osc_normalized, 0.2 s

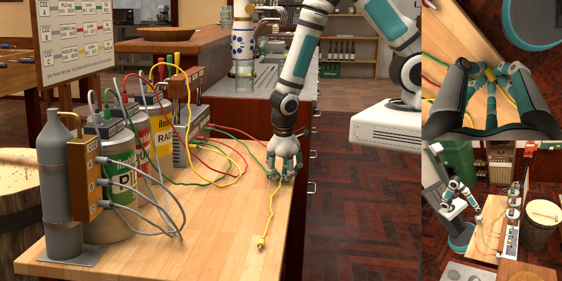R 386 154 18, 6 -17 -98, -29 94 -18, 26, tips 0 -27 147, 16 -6 144, 11 14 145, -11 14 145, -17 -5 144. Base. Camera -279 1492 547, 56 -79 -27, -82 -58 0

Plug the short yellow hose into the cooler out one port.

[-0.002, 0.002, 0.000, -0.048, -0.013, -0.001, 0.86, 0.000, 0.000, 0.000, 0.000, 0.000, 0.000, 0.000, 0.000, 0.000, 0.000, 0.000, 0.000, 0.000, 0.000, 0.000, 0.000, 0.000, 0.000]
